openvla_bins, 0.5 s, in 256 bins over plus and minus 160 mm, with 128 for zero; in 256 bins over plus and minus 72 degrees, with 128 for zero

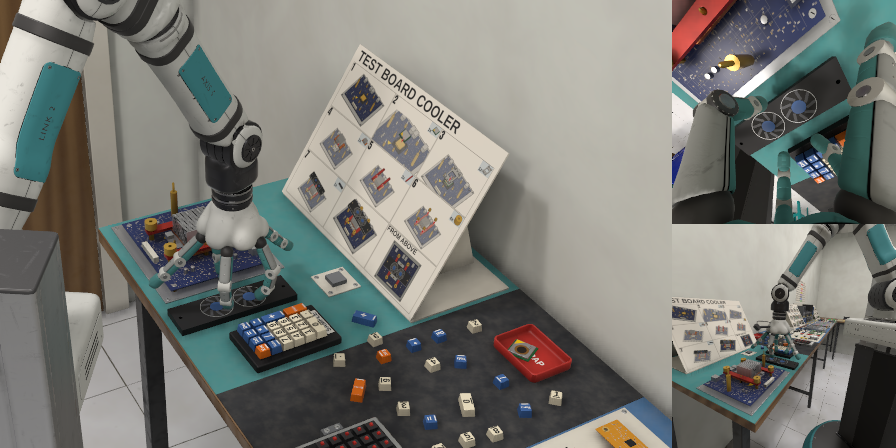R -157 90 1716, -4 83 56, 49 50 -71, 73, tips 0 -45 147, 111 -36 131, 26 36 147, -26 36 147, -113 -37 129. Base. Camera 1085, 4 -83 -56

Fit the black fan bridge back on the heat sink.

129 132 130 128 128 128 118 128 128 128 128 128 128 128 128 128 128 128 128 128 128 128 128 128 128
